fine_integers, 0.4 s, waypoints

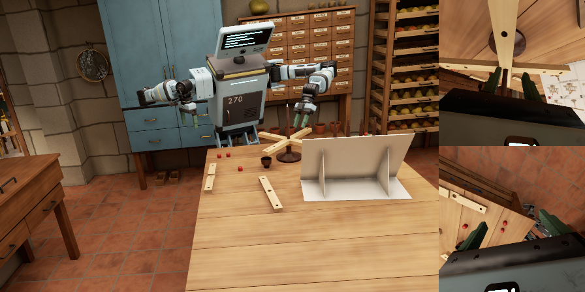R 313 -394 1027, 0 0 -100, -94 -34 0, 110. L 519 160 967, 27 -52 -81, 94 33 10, 44. Base. Camera 2060 -695 1567, -90 23 -36, 29 95 -11
31270,-39393,102721,-25720,18025,10,11000,51892,16047,96663,15127,20692,-3684,4366,0,0,0

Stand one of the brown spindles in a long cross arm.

31313,-39440,102714,-25725,18027,10,11000,57749,21492,99781,21863,18326,-5,4366,1,-9,0
